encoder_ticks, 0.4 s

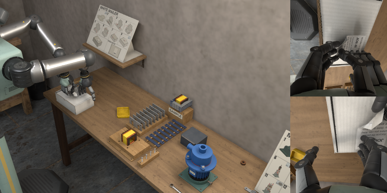R joints 91 18 -113 87 -70 0 70, 539 -104 899, 1 -6 -100, 1 100 -6, 110, tips 0 -65 145, 23 64 147, 0 63 147, -23 62 147. L joints 101 2 -121 103 -60 -5 10, 460 -17 919, 16 1 -99, 99 0 16, 2, tips 0 8 145, 23 -4 144, 0 -11 146, -23 -4 146. Torso joints 810. Base. Camera -492 -1600 2160, 60 55 -58, 69 -73 2
3083,2248,759,3036,1248,2052,2843,110,0,-65,145,23,64,147,0,63,147,-23,62,147,3192,2070,675,3225,1360,1987,2158,2,0,8,145,23,-4,144,0,-11,146,-23,-4,146,810,0,0,2048

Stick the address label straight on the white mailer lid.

3078,2226,749,3016,1237,2057,2843,110,0,-65,144,23,63,147,0,63,147,-23,64,147,3184,2080,686,3194,1359,2062,2121,40,0,25,145,23,-24,146,0,-35,145,-23,-24,146,810,0,0,2048
